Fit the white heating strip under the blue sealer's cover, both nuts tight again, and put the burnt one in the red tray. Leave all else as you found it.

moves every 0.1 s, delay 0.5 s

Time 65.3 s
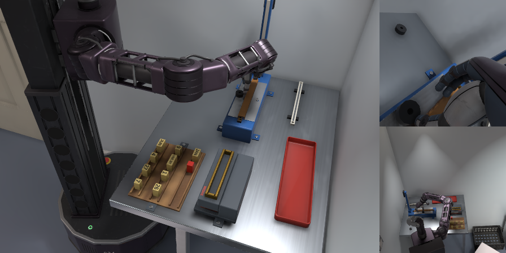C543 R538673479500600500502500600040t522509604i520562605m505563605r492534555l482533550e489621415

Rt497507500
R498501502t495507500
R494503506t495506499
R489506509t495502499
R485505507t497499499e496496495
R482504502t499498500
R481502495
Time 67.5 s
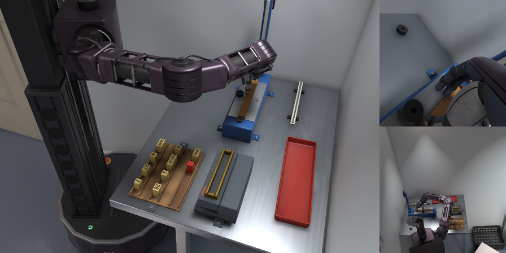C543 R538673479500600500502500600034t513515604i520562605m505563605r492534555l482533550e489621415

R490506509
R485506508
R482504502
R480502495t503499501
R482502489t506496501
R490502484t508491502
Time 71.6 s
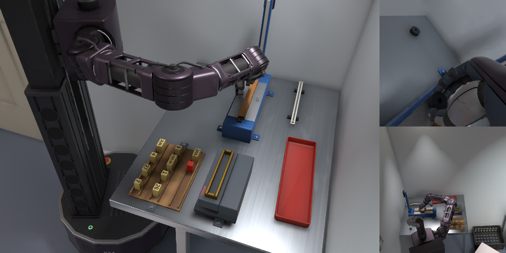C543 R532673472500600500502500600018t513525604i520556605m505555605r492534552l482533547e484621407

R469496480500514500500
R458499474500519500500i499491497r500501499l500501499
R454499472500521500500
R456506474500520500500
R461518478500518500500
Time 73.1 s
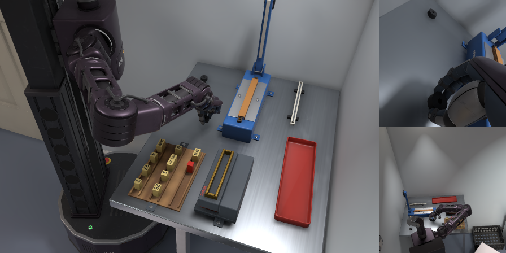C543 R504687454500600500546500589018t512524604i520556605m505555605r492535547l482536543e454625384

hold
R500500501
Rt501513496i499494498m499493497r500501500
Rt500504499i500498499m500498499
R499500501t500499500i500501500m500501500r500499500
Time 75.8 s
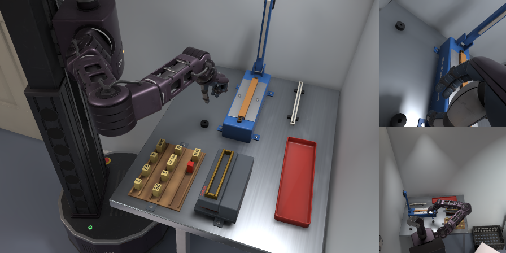C543 R511665457500600499570501571026t513521604i520561605m505560605r492534555l482533550e457616387

R532501516500540499500e537486545
R529501514500536499500e530482546
R523500511500528499500e521482541
R514499507500518499500e512487528
R505500503500508500500
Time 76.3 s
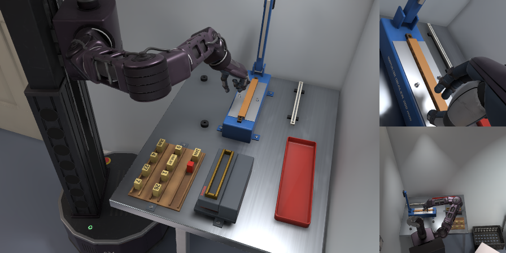C543 R528664465499600500600501509025t512521604i520559605m505559605r492534556l482533550e475607403

R500500501
hold
hold
R499511502
R499522501
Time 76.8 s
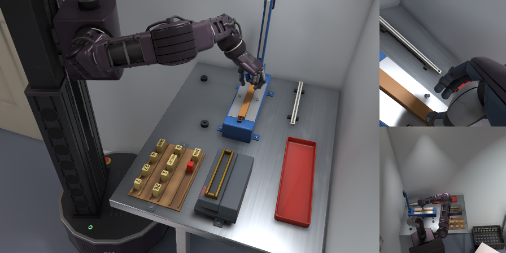C543 R539665469500600500594500467026t512520605i520559605m505559605r492534556l482533550e485600420

R500524501499499500500
R500518501
R499513501
R499509501t500506500i500496500m500495500
R499506501
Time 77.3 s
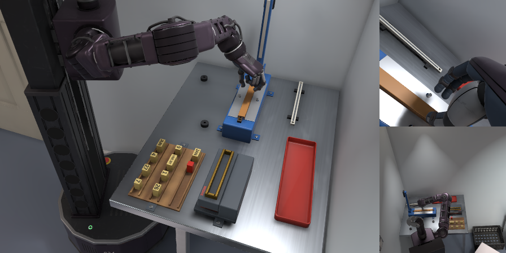C543 R539669470500600500594500467026t512520605i520559605m505559605r492534556l482533550e486602420

R499504501i499496500m500495500
R499502501t501502499i499500500m500499499
Rt501507498i499498499m500497498r500500499l500500499
Rt502513496i499495498m500494497r500500497l500500498
Rt501514495i499494498m500493497l501500498
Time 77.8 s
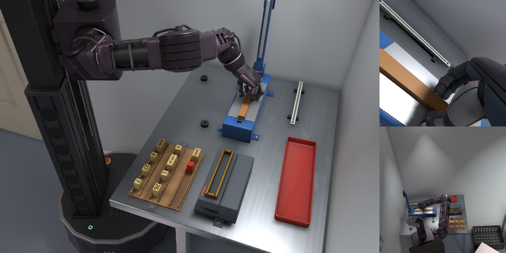C543 R539676470500600500595500468020t512524605i520556605m505556606r492534556l482533550e488606421

Rt501513496l501500498
R500499501i500494499m499493498r500500498l501500498
R500497501r500500498
R499494501r500500498l500500498
R499491501e497493500
R499489501r500500498l500500498e496491500
R499486501
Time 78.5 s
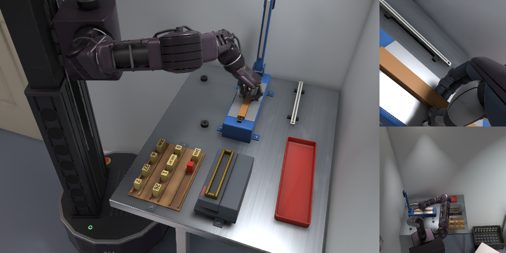C543 R539676470500600500595500468017t513526604i519555605m506555605r492534553l483533548e488606421

R497484502
R495483504r500501498l500501499
R485485511e495483506
R470487521e494473516
R460492531500501500500e495468528
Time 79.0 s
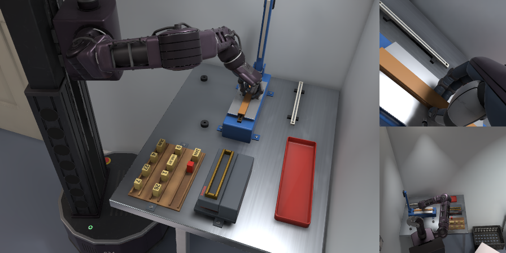C543 R539673470500600500595500468017t513526604i520555605m505555605r492533550l482533545e487604421

R459498538e497469539
R464509538t500512496r499501499l500501499e502479545
R470522535e510495543
R480535525e517513535
R490545513e522528523
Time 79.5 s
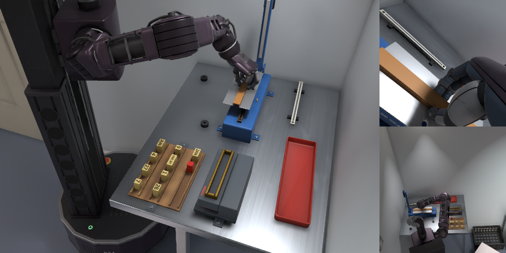C543 R530666475500600500595500468017t513526604i520555605m505555605r492534548l482534544e484593427

R497544505e521534511
R499532501
R499520500
R499512501
R499508501
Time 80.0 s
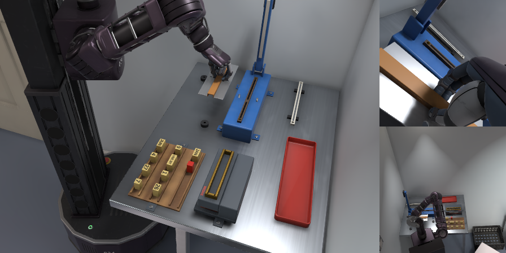C543 R515676491500600500594500467016t512526604i520555605m505555605r491535547l482535543e490594446

R499506500
hold
hold
hold
R499500501t501506499i500497499m500496499
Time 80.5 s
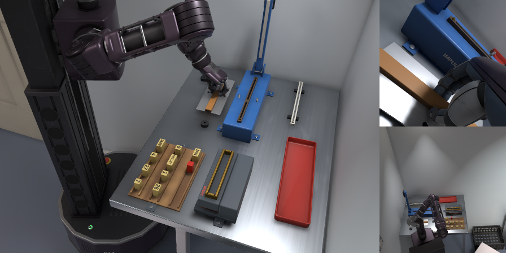C543 R515689492500600500594500467016t512526604i520555605m505555605r491535547l482535543e495602448

R500501501t500499500i500499500m500499500
Rt500498500i500502500m500502500
Rt500496500i500505500m500505500
hold
hold
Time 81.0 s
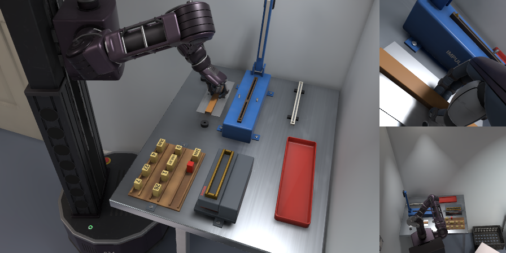C543 R515691492500600500594500467017t512525604i520555605m505555605r491535547l482535543e495603448

Rt500498500m500502500
R499499501t500498500m500502500
R499498501
R499494501r500500501l500500501
R499490500t501499500l501498502
R499487500t501499500r500499505l500498504
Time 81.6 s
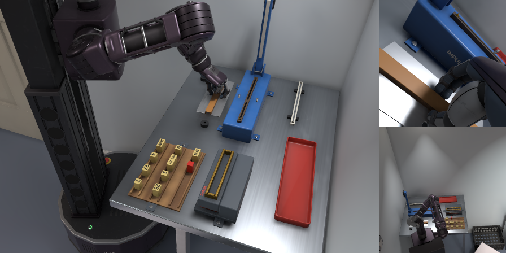C543 R515691492500600500594500467025t512522604i520559605m505559605r491535547l482535543e495604448

R500484501t501498500m500499500r500499504l500499503
R500475501
R500462501r500500502l501500501e485473492
R503456496t500501500r500500504l501500503e479466489
R512457488t500506500i499498500m500498500r500500502l501500502e477470482
R522468479t500504500i500496500m500496500r500500502l500500502
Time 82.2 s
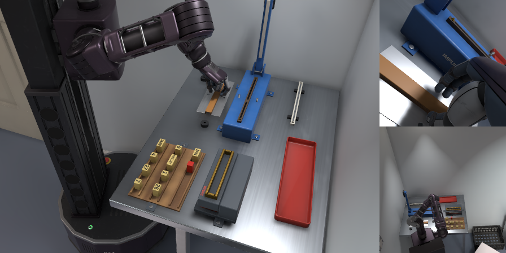C543 R515687491500600500594500467028t512520604i520560605m505561605r491534550l482533546e494600447

R531484470t500501500i500499500m500499500
R536496465t501506499i500496500m500496499r500500499l500500499
R537500464t500501500i499500500m500499500r500500501l500500501
R530500471t500506499i499497499m500497499r500500499l500500499
R521499479t500499500i500499500m500500501r500500501l500500501
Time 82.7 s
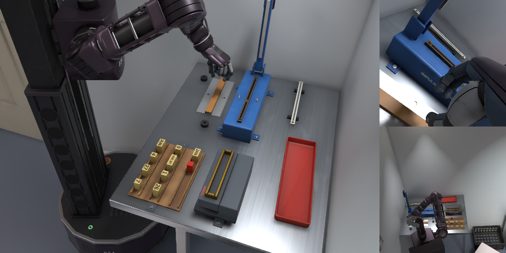C543 R519668488500600500594500467025t513521604i520559605m505559605r491534554l482533549e485587438

R512500489t500505499i500497500m500497500r500500499l501500499
Rt500496501i501501501m500501501r500500501l501500501
hold
R499499501l500500501
hold
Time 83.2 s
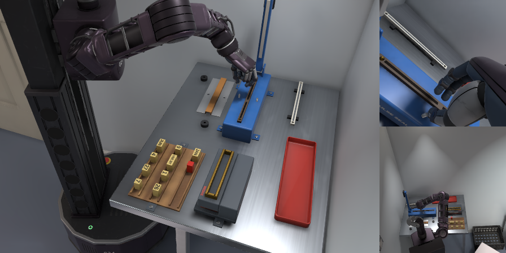C543 R535666473499600500594501467018t513525604i519556605m505556605r492534555l482533549e483592427

hold
hold
R501510501e506512496
R502520501e510522494
R502523500e510521496
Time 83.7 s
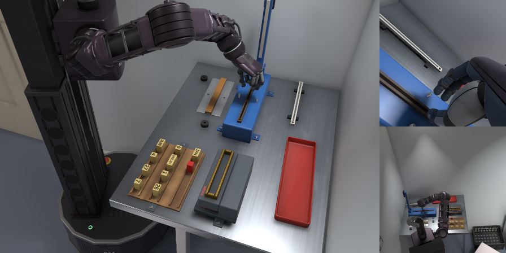C543 R538666470500600500594500467020t513523604i520556605m505556605r492534555l482533550e483593425

R500519501
R499513501
R498509501
R499505501
R499503501
hold
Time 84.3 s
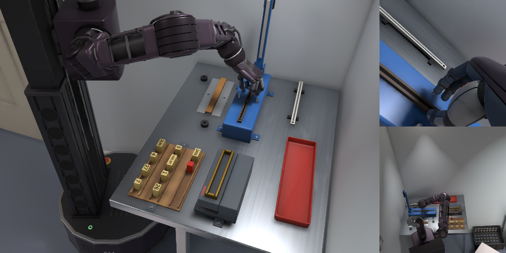C543 R539672470500600500594500467021t513523604i520556605m505556605r492534555l482533550e486599423

R499501501
Rt500504500i500495500m500495500
hold
Rt500504500i500494500m500495500
R499501501t500504500i500494500m500495500
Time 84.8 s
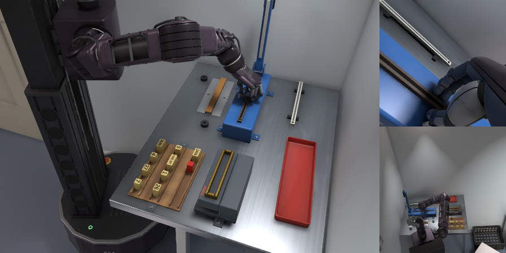C543 R539677470500600500594500467020t513523604i520556605m505556605r492534555l482533550e488602424

hold
Rt500501499i499498499m500499499
Rt500506498i499496498m500497498r500500499l500500499
Rt501510496i498494497m500495497r500500497l501500498
R499501501t501511497
